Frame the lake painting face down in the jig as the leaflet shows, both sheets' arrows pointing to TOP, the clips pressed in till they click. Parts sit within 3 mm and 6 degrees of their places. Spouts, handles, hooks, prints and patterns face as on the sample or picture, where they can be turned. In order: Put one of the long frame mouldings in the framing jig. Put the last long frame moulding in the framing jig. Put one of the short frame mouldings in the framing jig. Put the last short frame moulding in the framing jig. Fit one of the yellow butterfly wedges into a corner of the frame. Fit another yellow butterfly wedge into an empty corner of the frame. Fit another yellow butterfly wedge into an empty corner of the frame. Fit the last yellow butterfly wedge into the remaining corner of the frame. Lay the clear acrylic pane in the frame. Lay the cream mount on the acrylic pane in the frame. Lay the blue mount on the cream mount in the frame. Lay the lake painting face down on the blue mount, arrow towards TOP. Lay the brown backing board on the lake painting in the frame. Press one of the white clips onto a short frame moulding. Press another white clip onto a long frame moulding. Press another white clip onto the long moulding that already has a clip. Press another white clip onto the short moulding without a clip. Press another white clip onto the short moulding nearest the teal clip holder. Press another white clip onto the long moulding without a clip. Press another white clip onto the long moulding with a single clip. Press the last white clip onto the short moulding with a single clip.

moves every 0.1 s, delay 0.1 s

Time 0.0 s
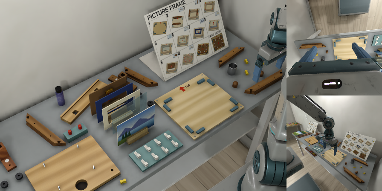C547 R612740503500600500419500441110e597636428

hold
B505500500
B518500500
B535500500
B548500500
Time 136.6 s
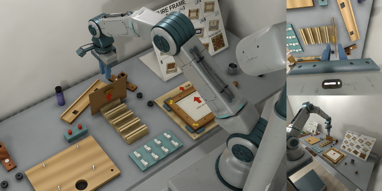C547 R463759519500600500440500580023e521664461

hold
hold
R498510500
R497520499
R496532498
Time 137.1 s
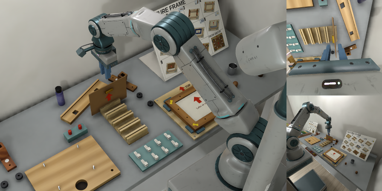C547 R463761519500600500440500580023e519665462

R496536498
R498533498
R499525499
R500513500
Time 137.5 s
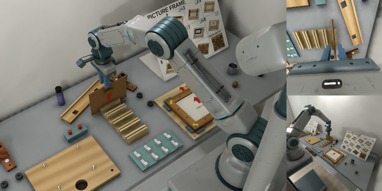C547 R462774518500600500440500580023e516671464

hold
hold
hold
R500500500500500500478
hold
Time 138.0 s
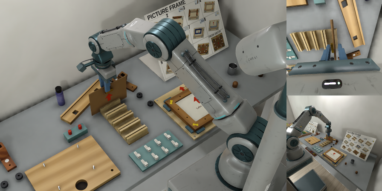C547 R462776518500600500440500580023e515671465

hold
hold
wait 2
R500489500
R502478500
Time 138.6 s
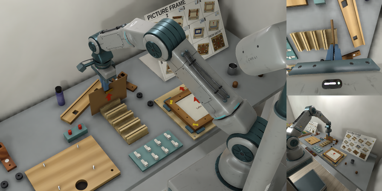C547 R462776518500600500440500580003e516671464

R510466500499499499500
R521462500498498497500
R537466501496497494500
R549474502494496493500
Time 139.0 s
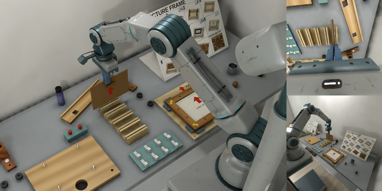C547 R467763518502600498438503579003e522663462

R558485502493495492500
R561492501492495492500
R562499500492495491500
R561502501492495491500
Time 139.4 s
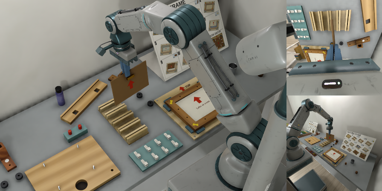C547 R490757519513599489435517574003e530657463

R561504502492495492500
R561504502492495492500
R561504502492495492500
R561505501492495492500
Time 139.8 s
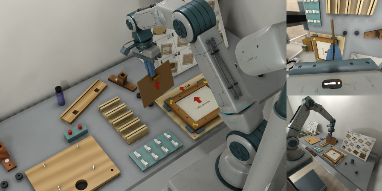C547 R514759520525595480432532566003e537655467

R561506501492496492500
R559510501492496493500
R553519502493496493500e510508518
R547526502494496494500
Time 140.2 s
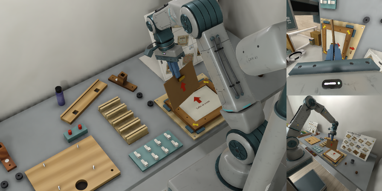C547 R538762520535589472432545558003e541656472

R536526501495497495500
R524520500496498497500
R511511500
R504504500
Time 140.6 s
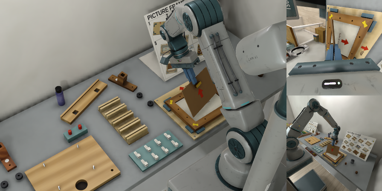C547 R551772521542585467433553552003e542661478

hold
hold
hold
R501505501500501500500
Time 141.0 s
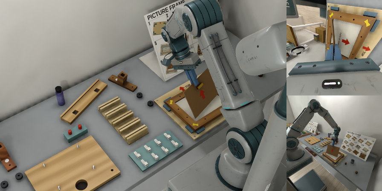C547 R552772521542585467433553552003e542661478

R502510500500503499500
R504510500500505499500
R504504499500505500500
R505500499501506501500
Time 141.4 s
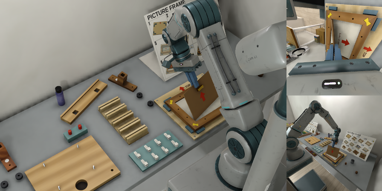C547 R553775521541585465436553556003e542663480

R505499498501506500500
R505500499500506500500
R505500499500505500500
R505500499500506500500
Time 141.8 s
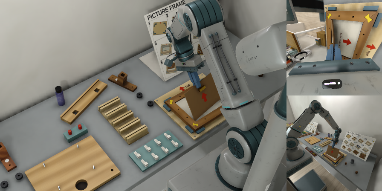C547 R555775520537585463441553561003e544662480

R505500498500506500500
R505500498499506500500
R505500498499505500500
R505500499500505500500
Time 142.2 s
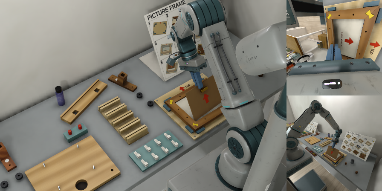C547 R557775519534585459446553565003e545663481

R504500499500505499500
R503499499
R501499499500502500500
hold
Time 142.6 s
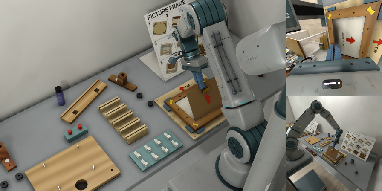C547 R558775519533585458449553568003e546663482

R500500500500500500500
hold
R500500500500500500538
hold
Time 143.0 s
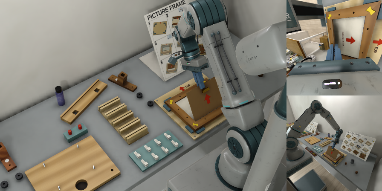C547 R558775519532585458449553568014e546663482

hold
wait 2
R500500500
R498504503
R495511507
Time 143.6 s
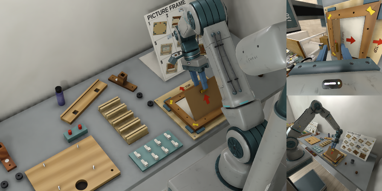C547 R558775519532585458449553568041e546663482

R492519511
R491524513
R491525512
R493525510
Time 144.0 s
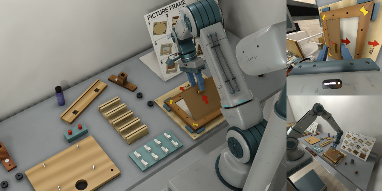C547 R555783523532585458450553568041e543671487

R495523507
R497520505
R497515504
R497508504
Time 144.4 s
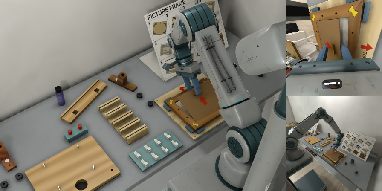C547 R553792526532585458449553568041e541677491

R497503505
R497500504
R497499504
R496499504
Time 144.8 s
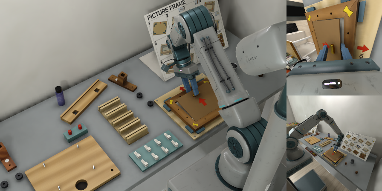C547 R552793528532585458449553568041e541679492

R497494505
R497487505
R498479504
R499476501
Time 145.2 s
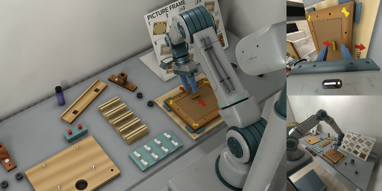C547 R550790530532585458449553568041e541677491

R500481500
R500490499
hold
hold
